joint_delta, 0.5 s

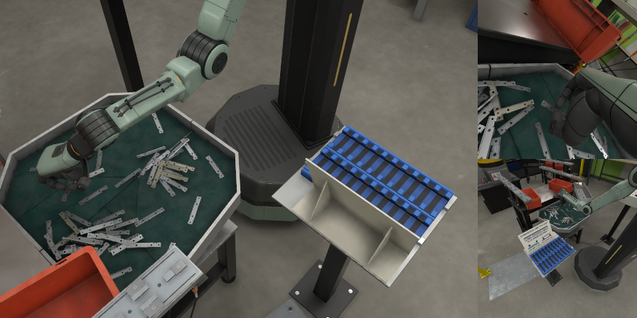R joints -25 33 69 -33 -81 58, 738 193 49, 3 -2 -100, 83 -56 4, 0, tips 22 41 129, 25 67 131, 8 54 76, -14 51 67. Torso joints 452. Base. Camera 620 923 1010, -26 -52 -81, -89 45 -1

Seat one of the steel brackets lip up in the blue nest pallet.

R459363772574451308499t501506497i501495497m500500500r500499500 B500500500
